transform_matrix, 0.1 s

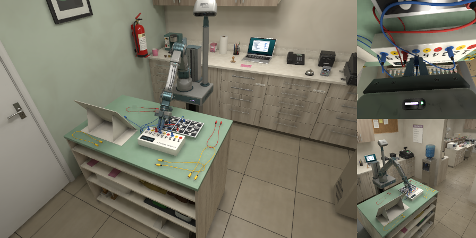R 689 124 98, 63 3 -78, -5 100 0, 12. Base. Camera 1626 830 996, -70 -41 -58, -47 88 -6
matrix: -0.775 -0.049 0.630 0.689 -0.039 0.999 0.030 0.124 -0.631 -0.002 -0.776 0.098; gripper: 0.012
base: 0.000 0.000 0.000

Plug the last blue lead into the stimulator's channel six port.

matrix: -0.769 -0.049 0.637 0.688 -0.037 0.999 0.032 0.124 -0.638 0.001 -0.770 0.098; gripper: 0.000
